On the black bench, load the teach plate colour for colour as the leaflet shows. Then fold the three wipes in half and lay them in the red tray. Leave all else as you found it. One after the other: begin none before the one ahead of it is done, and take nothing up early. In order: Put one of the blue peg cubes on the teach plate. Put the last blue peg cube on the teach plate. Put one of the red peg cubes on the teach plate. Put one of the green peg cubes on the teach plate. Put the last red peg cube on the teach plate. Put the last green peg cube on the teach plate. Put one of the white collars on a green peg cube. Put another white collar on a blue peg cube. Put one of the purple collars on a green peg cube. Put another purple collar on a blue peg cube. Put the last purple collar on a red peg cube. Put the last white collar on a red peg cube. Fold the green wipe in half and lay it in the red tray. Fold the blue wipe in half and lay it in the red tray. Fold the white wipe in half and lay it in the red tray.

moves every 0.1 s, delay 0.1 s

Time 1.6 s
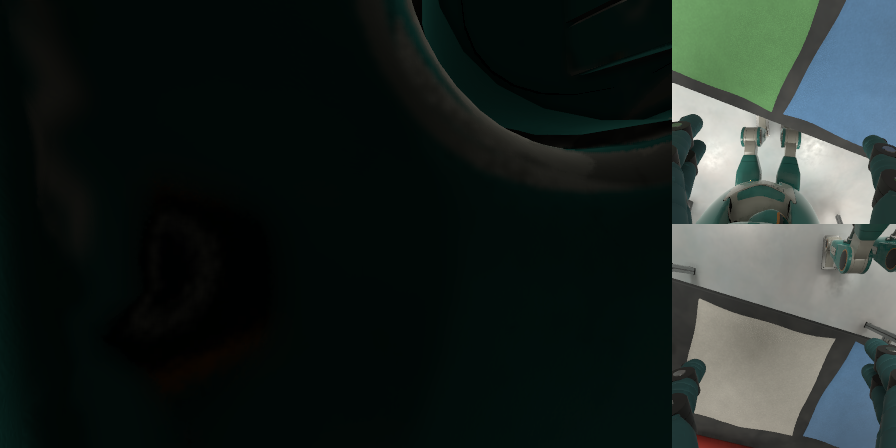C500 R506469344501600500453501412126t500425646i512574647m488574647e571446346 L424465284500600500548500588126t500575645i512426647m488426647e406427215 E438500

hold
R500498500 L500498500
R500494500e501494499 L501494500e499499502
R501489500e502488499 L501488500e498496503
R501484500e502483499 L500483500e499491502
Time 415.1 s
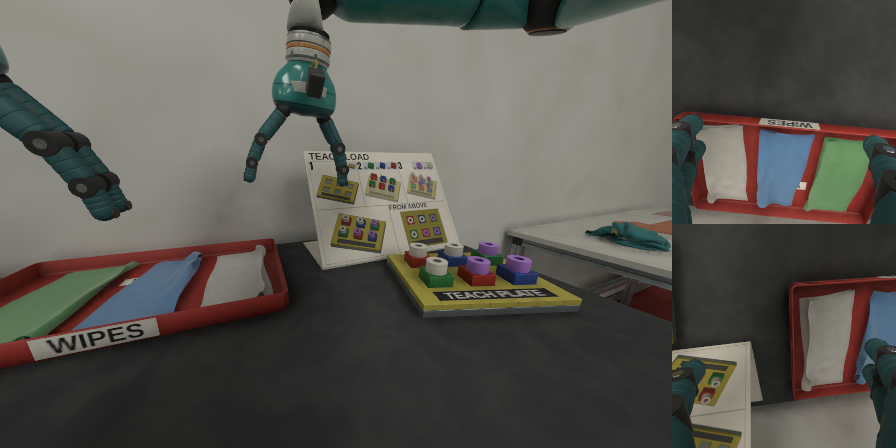C515 R482508345488599510407493464126t500425645i512574647m488574647e564451336 L429510295500599511407504464126t500575645i512426646m488426647e405453219 E454515

hold
hold
hold
hold
hold
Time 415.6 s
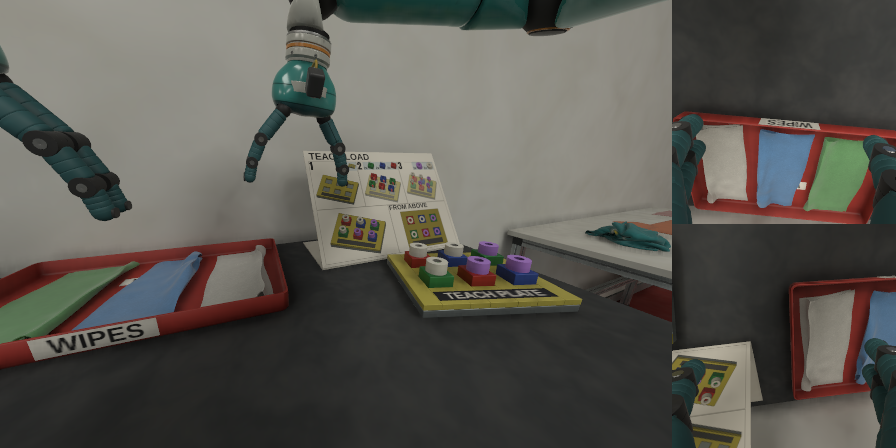C515 R482508345488599510407493464126t500425645i512574647m488574647e564451336 L429510295500599511407504464126t500575645i512426646m488426647e405453219 E454515

done
